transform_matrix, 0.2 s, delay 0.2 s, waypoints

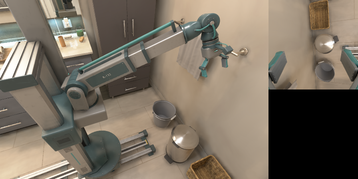R 679 -276 1170, 25 -39 -89, -96 4 -29, 96. Base. Camera 127 -629 1559, 26 68 -69, 93 -37 0
matrix: -0.143 -0.958 0.249 0.679 -0.919 0.035 -0.393 -0.276 0.367 -0.286 -0.885 1.170; gripper: 0.096
base: 0.000 0.000 0.000

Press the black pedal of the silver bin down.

matrix: -0.144 -0.957 0.252 0.676 -0.919 0.035 -0.393 -0.276 0.367 -0.289 -0.884 1.172
base: -0.084 0.000 0.002
